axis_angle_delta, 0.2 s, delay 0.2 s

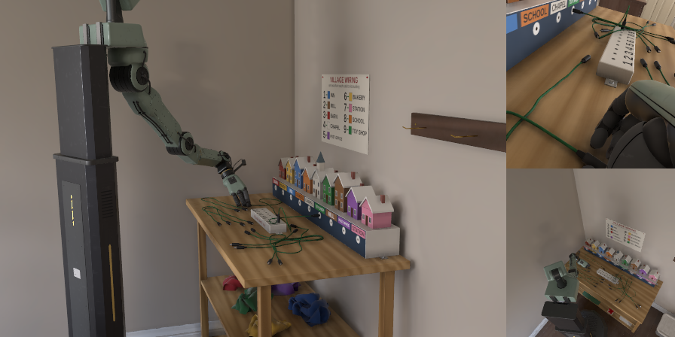R 692 13 1, 32 -20 -93, -55 -84 0, 12, tips 22 34 129, 23 78 130, 8 52 89, -13 49 79. Base. Camera -1096 -1793 613, 70 69 -17, 70 -71 -2

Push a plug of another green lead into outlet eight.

position: 0.0 -0.1 1.8; rotation: 0.00 0.01 1.00 2.5; gripper: 1.2; thumb: 0.0 0.0 0.0; index: 0.0 0.0 0.0; middle: 0.0 0.1 0.0; ring: 0.0 0.0 0.0
base: 0.0 0.0 0.0
